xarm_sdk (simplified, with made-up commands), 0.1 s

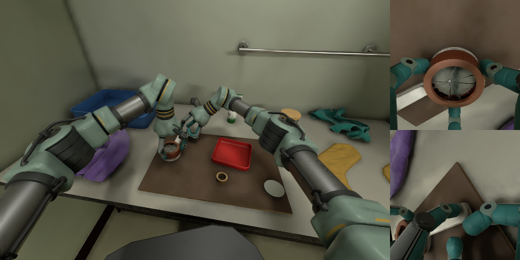R 684 -71 865, 8 75 -66, -7 -65 -75, 9, tips 0 0 146, 16 10 109, -16 9 109. L 567 -9 874, 0 0 -100, -88 48 0, 70, tips 0 42 146, 38 -22 146, -37 -22 146. Base. Camera 110 -18 1298, 79 -16 -60, -20 -98 0
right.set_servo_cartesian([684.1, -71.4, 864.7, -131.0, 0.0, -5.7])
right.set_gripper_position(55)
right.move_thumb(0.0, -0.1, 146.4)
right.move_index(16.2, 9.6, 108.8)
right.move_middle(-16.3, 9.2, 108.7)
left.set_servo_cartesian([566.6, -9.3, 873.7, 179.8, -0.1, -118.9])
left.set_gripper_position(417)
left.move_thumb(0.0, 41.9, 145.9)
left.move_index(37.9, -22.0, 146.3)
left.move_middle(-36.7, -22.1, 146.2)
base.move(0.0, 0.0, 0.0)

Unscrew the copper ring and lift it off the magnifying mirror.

right.set_servo_cartesian([683.8, -72.7, 852.2, -132.1, 0.2, -5.8])
right.set_gripper_position(101)
right.move_thumb(0.0, 11.4, 139.7)
right.move_index(16.3, 9.7, 109.0)
right.move_middle(-16.4, 9.4, 109.2)
left.set_servo_cartesian([569.4, -9.2, 871.8, 179.7, -0.1, -118.9])
left.set_gripper_position(338)
left.move_thumb(0.0, 37.9, 144.9)
left.move_index(31.9, -18.5, 144.8)
left.move_middle(-30.2, -19.1, 144.7)
base.move(-0.1, -0.1, 0.0)
